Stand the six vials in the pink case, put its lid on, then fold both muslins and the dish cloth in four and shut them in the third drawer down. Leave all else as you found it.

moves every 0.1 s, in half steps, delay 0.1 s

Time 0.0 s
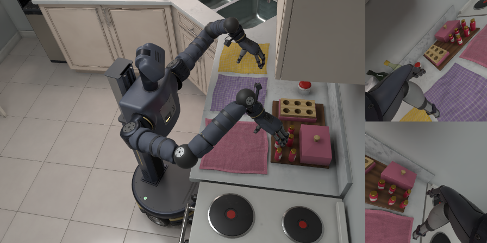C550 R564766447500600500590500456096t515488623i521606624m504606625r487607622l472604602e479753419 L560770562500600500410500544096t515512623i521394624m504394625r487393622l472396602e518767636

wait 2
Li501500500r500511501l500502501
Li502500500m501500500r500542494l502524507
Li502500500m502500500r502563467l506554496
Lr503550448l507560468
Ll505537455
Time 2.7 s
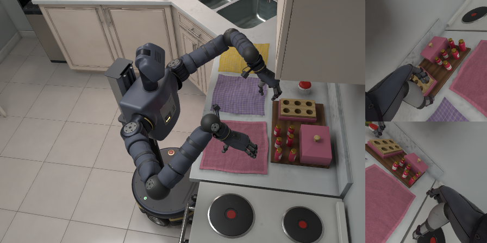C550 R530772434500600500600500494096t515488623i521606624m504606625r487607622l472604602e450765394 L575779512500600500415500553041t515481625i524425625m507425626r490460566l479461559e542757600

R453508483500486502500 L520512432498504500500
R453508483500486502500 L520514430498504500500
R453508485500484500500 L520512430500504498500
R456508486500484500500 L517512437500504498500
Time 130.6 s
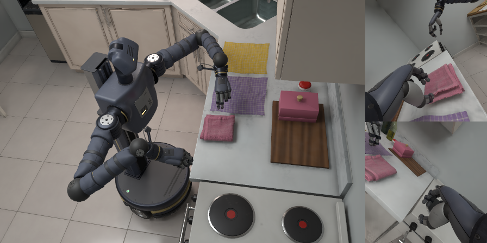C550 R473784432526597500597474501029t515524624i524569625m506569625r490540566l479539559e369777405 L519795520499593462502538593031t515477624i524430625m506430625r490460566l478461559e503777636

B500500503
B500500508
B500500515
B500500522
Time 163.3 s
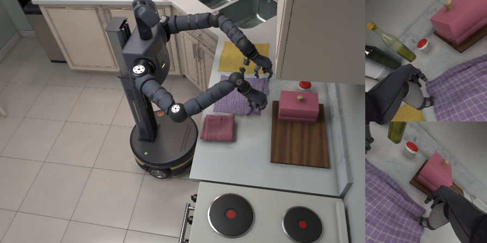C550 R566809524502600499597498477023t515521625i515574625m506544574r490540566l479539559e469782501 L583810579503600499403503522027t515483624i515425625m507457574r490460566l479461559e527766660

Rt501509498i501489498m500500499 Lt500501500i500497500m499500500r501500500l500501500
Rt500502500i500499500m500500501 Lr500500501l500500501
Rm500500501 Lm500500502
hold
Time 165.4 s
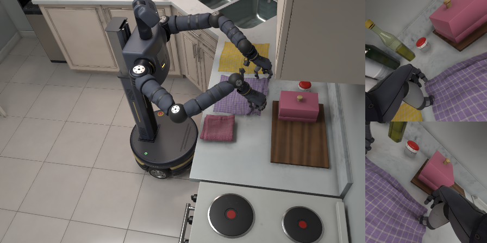C550 R566811524502600499597498477020t515523625i515571625m506544575r490540566l479539559e468783500 L583811579502600499403502522026t515482624i516425625m506457574r490460566l479461560e527767660

L498502500
R500502502
L500502502
R500502500
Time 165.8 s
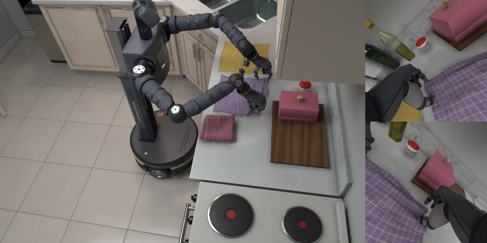C550 R566812524502600499597498477020t515523625i515571625m506544575r490540566l479539559e468783500 L582812579502600499403502522026t515482624i516425625m506457574r490460566l479461560e527767660

L500502500
R498500500
hold
hold
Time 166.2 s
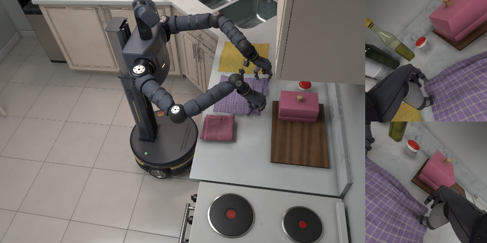C550 R566812524502600499597498477020t515523625i515571625m506544575r490540566l479539559e468783500 L582812579502600499403502522026t515482624i516425625m506457574r490460566l479461560e527767660

R500500500
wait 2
R500504500 L500504500
R500512500 L500514500502500502500
R500514500500500502500 L500520500
R500512500 L500520500
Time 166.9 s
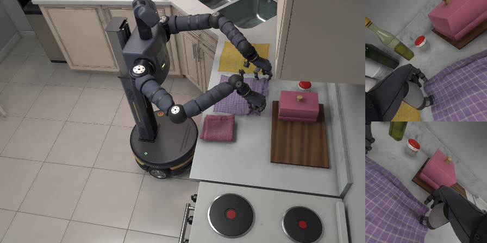C550 R566814524502600499597498477020t515523625i515571625m506544575r490540566l479539559e468784500 L582814579501600500403501522026t515482624i516425625m506457574r490460566l479461560e527768660

R500510502 L500516500
R500508502 L500512502
R500508500 L500512502
R502510500
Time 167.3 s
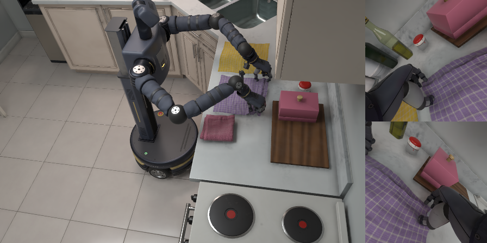C550 R565816524502600499597498477020t515523625i515571625m506544575r490540566l479539559e468785500 L582816579501600500403501522025t515481624i516425625m506457574r490460566l479461560e527769660

R502512500 L502512500500500500500t500501501
L502510500
hold
L502512500t500502501
hold
Lt500503501
hold
R502510498
L502512502t500504500
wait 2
Lt499504500
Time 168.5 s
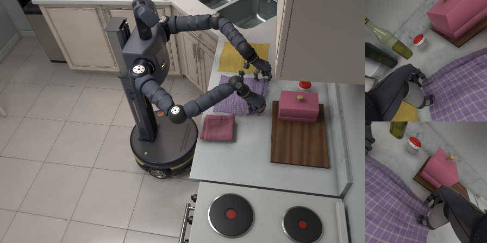C550 R565816524501600500597499477020t515523624i515571625m506544575r490540566l479539559e468785500 L582816579501600500403501522025t515481624i516425625m506457574r490460566l479461560e527769660

Lt499505500
Rt500505500i499495500 Lt499497500i499504500
L502510500
Rt500505500i500495500 Lt500496500
Rt500505500i501494500 Lt500496500i500503500
Ri501494500 Lt500496500i500503500
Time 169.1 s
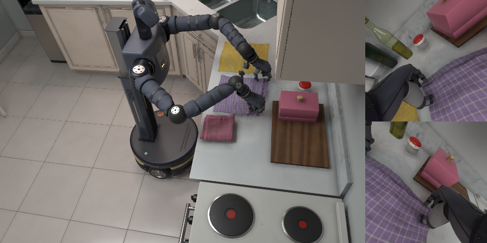C550 R565816524501600499597498477014t515526624i515566626m506544575r490540566l479539559e468785500 L582816579501600500403501522023t515480624i515428625m506457574r490460566l479461560e527770660

Rt500505500i500494500 Li500504500
Rt500505500i500494500 Lt500495500
Rt500505500i500494500 Lt500495500i500504500
Rt501505500i501494500 L504512501t500495500
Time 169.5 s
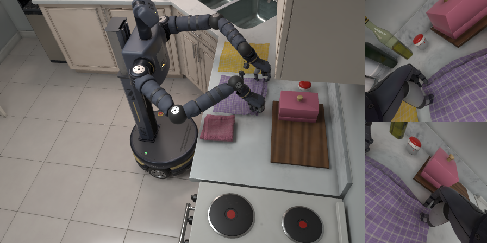C550 R565816524502600499597498477006t515531625i516559626m506544575r490540566l479539559e468785500 L582816579501600500403501522020t515479624i515432625m506457574r490460566l479461560e527770660

R504512497t501505500i501494500 Lt500494500i500504501
Rt500505500i501494499 Lt500494500i500504501
Rt500505500i501494499 L504510499t500494500i500505500
Rt500506500i501495499 Lt500493500i501507500
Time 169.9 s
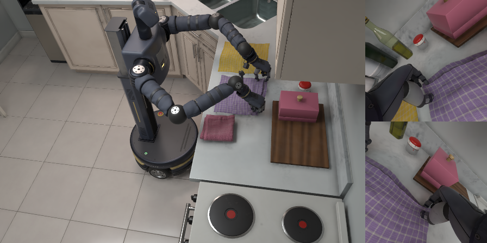C550 R565816524502600499597498477000t515536625i517552626m506544575r490540566l479539559e468785500 L582816579501600500403501522014t515475625i515436626m506457574r490460566l479461560e527770660

Rt500504499i500497499 L504512499t500493500i501507500
Rt501511496i501490496m500500499 Lt501493500i501507500
R504512497t502519493i503482493m500500497r500500497l500500498 Lt501491499i501507499
Rt503525490i504476489l501500497 Lt501491499i501507499
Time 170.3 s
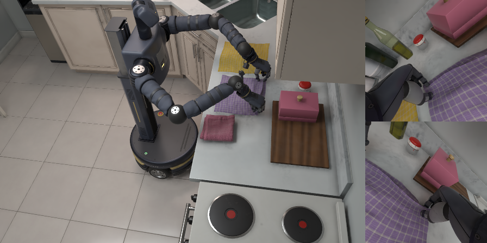C550 R565816525502600499597498477000t514537625i517551626m506544574r490540566l479539559e468785500 L582816579501600500403501522007t514472625i516443626m506457574r490460566l479461560e527769660

Rm500500497r500500497 L506512499t501490499i501506499
Rm500500497r500500497l501501497 Li501505499
Rm500500497 L504510499t500492499i500504499
Rm500500497r500500497l500500498 Lt500491499
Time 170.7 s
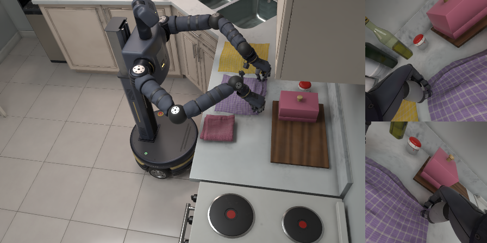C550 R565816524502600499597498477000t514538625i518550625m506544570r490540562l479539556e468785500 L582816579501600500403501522000t515466625i517451625m506457574r490460566l479461560e527769660

R502512500m500500497r500501497l500500498
Rm500500497l500500498 L506512501t500491499
Rm500500497r500501498l500501498 Lt501491499
Rm500500497r500501498 Lt501491498
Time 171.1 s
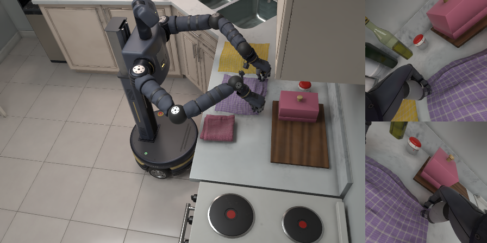C550 R565816524502600499597498477000t514538625i518550625m506544566r490541558l479540553e468785500 L582816579501600500403501522000t514462626i517450625m506457574r490460566l479461560e527769660

Rl500501499 Lt502484494i502511496m500500498r500500498l500500498
Rm500501498r500501499l500501499 Lt503475491i504521491m500500497r500500497
Rr500501499 Lt503473489i504523489m500500497r500500497l501500497
R502514498r500501499 Li504522489m500500497r500500497
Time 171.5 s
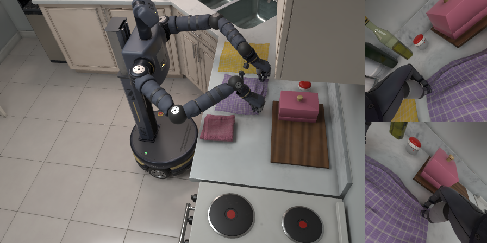C550 R565816524502600499597498477000t514538625i518550625m506544563r490542557l478541552e468785500 L582816579501600500403501522000t514460626i517451625m506456572r490460564l478461558e527770660

L504514501m500500497r500500497l501499498
R502512498 Lt504473489m500500497r500500497l501500498
Lm500500497r500500497l500500498
Lm500500497l500500498
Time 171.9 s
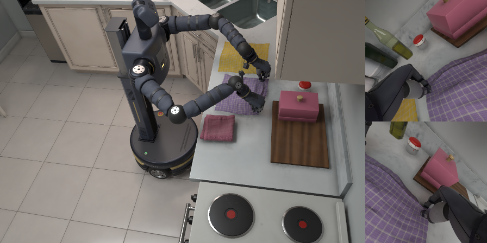C550 R565816524502600499597498477000t514538625i518550625m506545563r490543556l478542551e468785500 L582816579501600499403502522000t513459626i518451625m506456569r490460561l479460555e527770660

Lm500500497r500499497l500500498
L504512501m500500497l500499498
Ll500499498
Lm500499498r500499499
